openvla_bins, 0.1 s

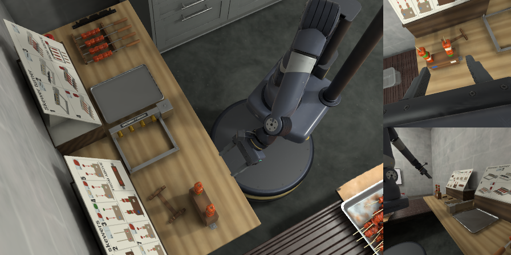R 125 120 1404, -63 57 52, -46 -82 34, 70. Base. Camera 1621, 2 -39 -92

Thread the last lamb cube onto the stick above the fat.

done
